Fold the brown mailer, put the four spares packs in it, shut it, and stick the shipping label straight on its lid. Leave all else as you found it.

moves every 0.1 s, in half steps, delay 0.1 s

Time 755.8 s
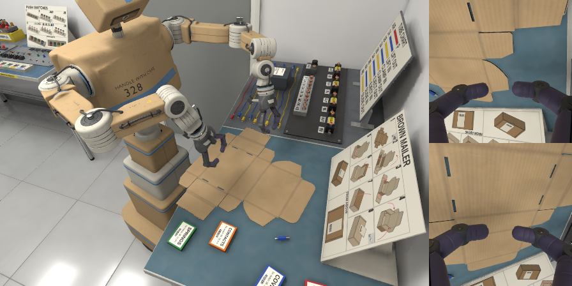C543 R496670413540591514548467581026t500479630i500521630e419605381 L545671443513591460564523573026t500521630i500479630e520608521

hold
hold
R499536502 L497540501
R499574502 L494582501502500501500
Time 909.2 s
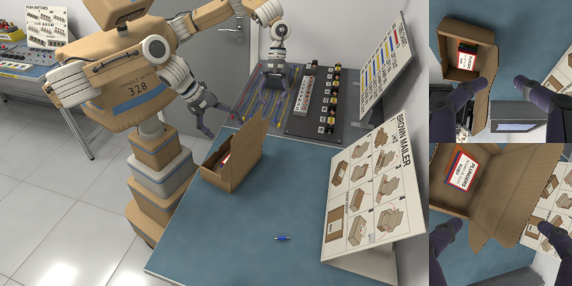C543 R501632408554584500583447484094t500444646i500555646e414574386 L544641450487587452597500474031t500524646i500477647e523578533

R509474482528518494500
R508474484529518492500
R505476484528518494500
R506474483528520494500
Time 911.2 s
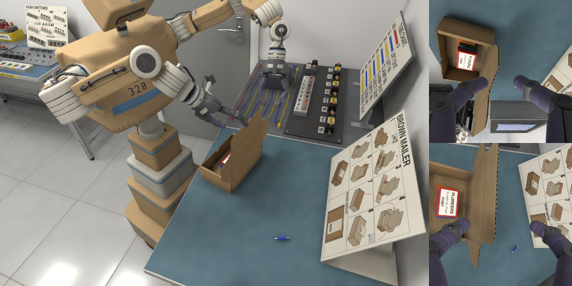C543 R508625402562577516571454447072t500455646i500544646e411580381 L544641450487587452597500474031t500524646i500477647e523578533

R507518504t500505500i500488500
R502520504t500509500i500488500
R499522502t500512500i500495500
R497522501t500512500i500495500
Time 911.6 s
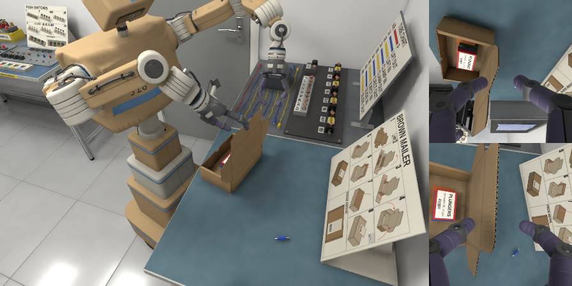C543 R510629403562577516571454447052t500462646i500530647e413583382 L544641450487587452597500474031t500524646i500477647e523578533

R497520501t500502499i500495499
R497522501t500511497i500479494
R497520501t500505499i500494499
R496510502t500516496i500483494
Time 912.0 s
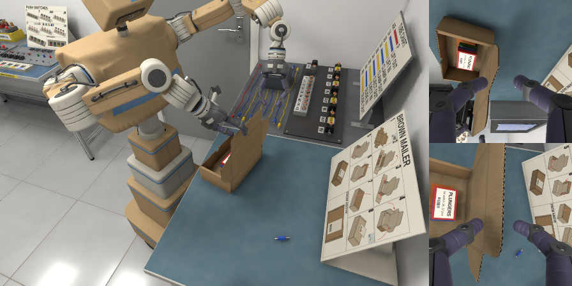C543 R510635403562577516571453447031t500472645i500520645e414586380 L544641450487587452597500474031t500524646i500477647e523578533

R496502502t500499502i500510503
Rt500496502
hold
R497498501t500504500i500498501
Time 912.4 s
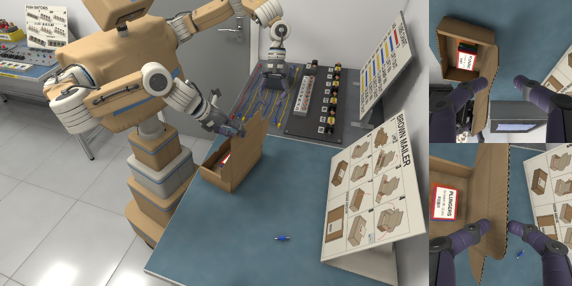C543 R510637403562577516571453447024t500478645i500519645e414587380 L544641450487587452597500474031t500524646i500477647e523578533

Rt500505500i500496500
Ri500495500
Rt500504500i500495500
Rt500504500
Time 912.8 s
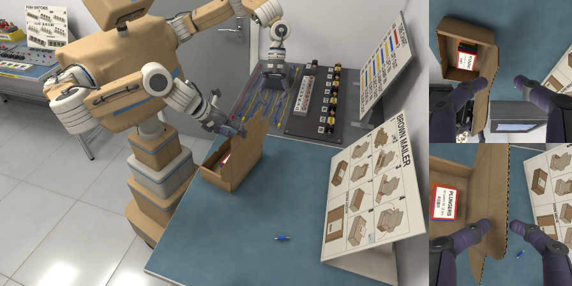C543 R510637403562577516571453447021t500481646i500519646e414587380 L544641450487587452597500474031t500524646i500477647e523578533

Rt500504500i500495500
Rt500504500i500495500
Rt500504500i500495500
Rt500504500i500495500
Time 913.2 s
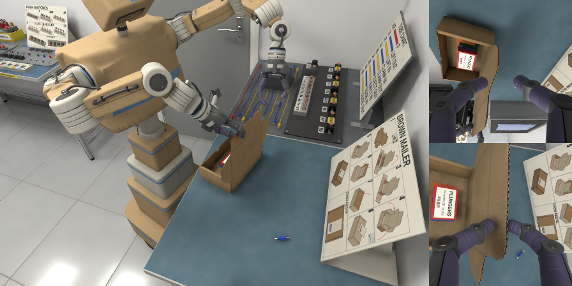C543 R510637403562577516571453447011t500486646i500513647e414587380 L544641450487587452597500474031t500524646i500477647e523578533

Rt500504500i500495500
Rt500504500i500495500
Rt500501500i500499500
Rt500510495i500484492
Rt500521488i500469480
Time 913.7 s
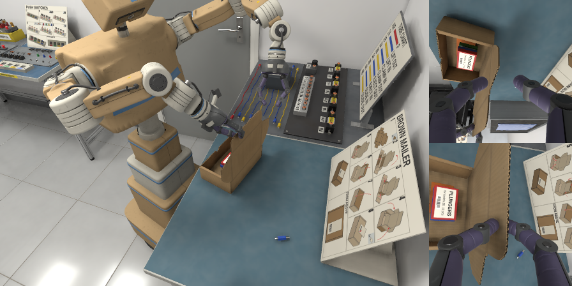C543 R510637403562577516571453447002t500490646i500509647e414587380 L544641450487587452597500474031t500524646i500477647e523578533

R496498502498500496500t500528482i500460470
R490498505490500486500i500462471
R485500509482500477500i500461471
R481502512479500470500t500525484e468518475
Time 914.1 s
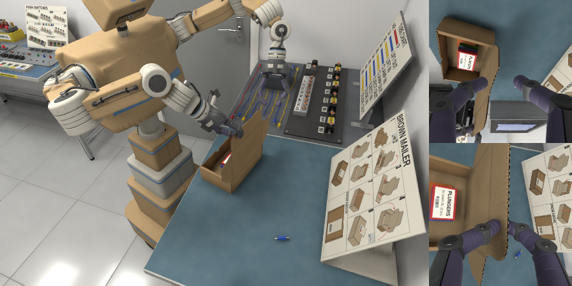C543 R510637403565575513569449449000t500493644i500506646e412588378 L544641450487587452597500474031t500524646i500477647e523578533

R479504515479500470500
R479508515479500470500
R480512516477500469500
R481516514479500470500
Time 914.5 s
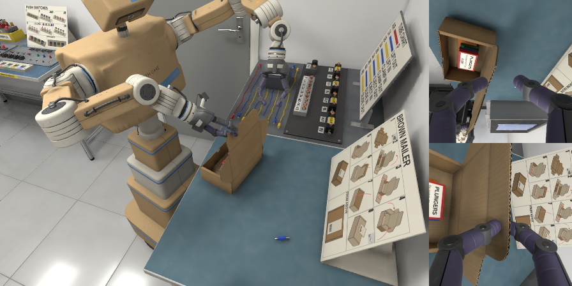C543 R506638406580560502555428459000t500493644i500507646e405593373 L544641450487587452597500474031t500524646i500477647e523578533

R481522514478498472500
R484530514476498471500t500523486i500460469
R489536514476498471500
R491540514478498472500t500523486i500459470
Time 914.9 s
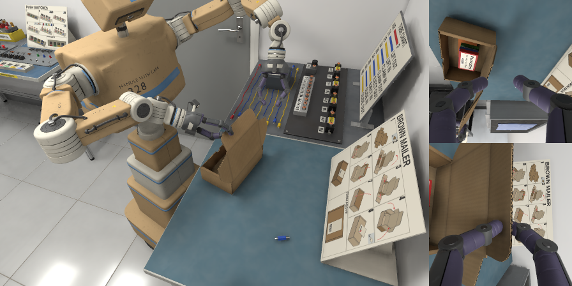C543 R503640408592540494536411472000t500496643i500509646e401603370 L544641450487587452597500474031t500524646i500477647e523578533

R495542508478500474500
R499542502479502477500t500518488e490614520
R502542497481502478500e499600528
R503534495484502480500e506568525
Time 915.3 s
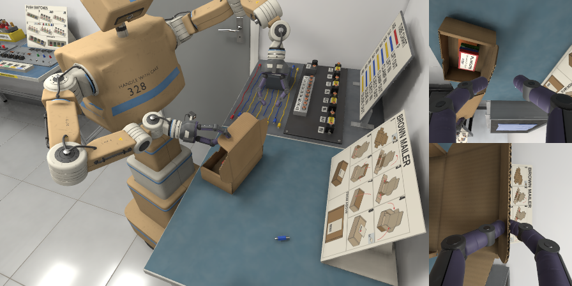C543 R501645410597522490520403484000t500499642i500511647e397625370 L543641449487587452597500474031t500524646i500477647e523578532

R502524497486502484500
R499516497491500492500t500522485
R498510499497500498500
hold
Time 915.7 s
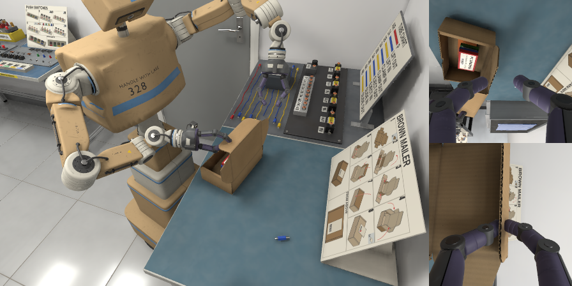C543 R502650409599508488507400494000t500497643i500510646e397635374 L544641450487587452597500474031t500524646i500477647e523578533

hold
R497500501503500507500t500514492i500472485
R495490504507500511500t500502499i500495499
R489472510512500519500t500498500i500501500
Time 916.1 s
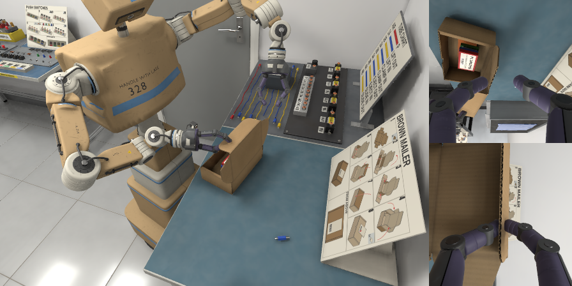C543 R502650409599508488507400494000t500497643i500510646e397635374 L544641450487587452597500474031t500524646i500477647e523578533

R483458515517498525500t500497500i500503500
R477452521517498522500t500492500i500507499e502386475
R473456521513500520500t500483502i500514499e516372489
R473460516509498520500t500485502e523372501
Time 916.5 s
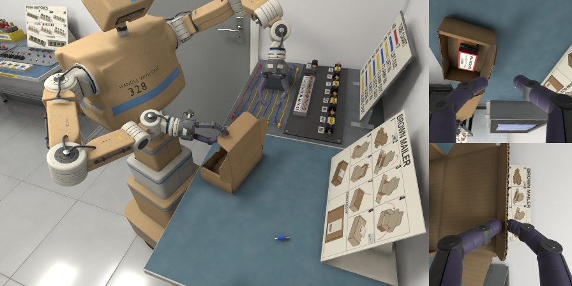C543 R499643412597524491522404483006t500492644i500514647e396619369 L544641449487587452597500474031t500524646i500477647e523578533

R477472495498494522500i500506500e510402504
R481484481484488525500t500496501e493430503
R483488475478486527500
R483486478477484526500
